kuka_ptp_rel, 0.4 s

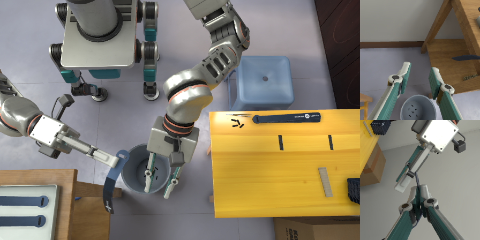R joints 51 4 -43 92 -124 33 -132, 671 173 885, 43 90 0, 0 0 100, 2. L joints 53 34 -19 109 74 -100 -134, 729 279 833, 64 -27 -72, -31 -95 8, 36. Torso joints 160. Camera 756 334 1478, -29 0 -96, 2 100 0

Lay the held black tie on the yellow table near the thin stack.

R: PTP_REL {A1 -0.01, A2 0.02, A3 -0.02, A4 -0.07, A5 0.14, A6 -0.06, A7 -0.08}
R: GRIP(0.1)
L: PTP_REL {A1 13.93, A2 -0.12, A3 -6.12, A4 0.52, A5 12.36, A6 -13.69, A7 10.11}
